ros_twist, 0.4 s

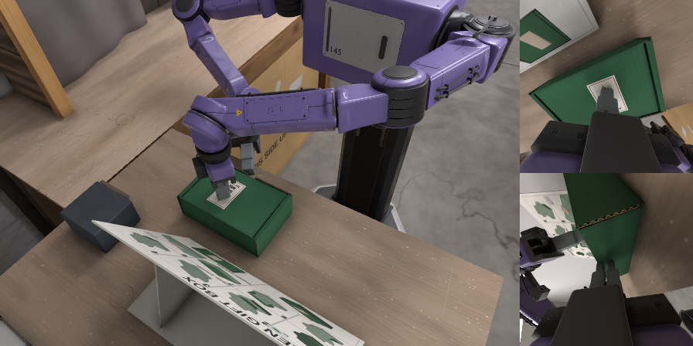R 476 -75 59, 75 64 -17, -21 -2 -98, 7. L 578 -58 82, 2 0 -100, -50 -87 -1, 0. Camera 907 373 737, -48 -46 -75, -63 77 -6

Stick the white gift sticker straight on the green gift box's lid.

right_twist: {linear: {x: 0.000, y: 0.000, z: 0.000}, angular: {x: 0.00, y: 0.00, z: 0.00}}
right_gripper: {position: 0.009}
left_twist: {linear: {x: -0.062, y: -0.005, z: -0.002}, angular: {x: 0.00, y: 0.00, z: 0.00}}
left_gripper: {position: 0.000}
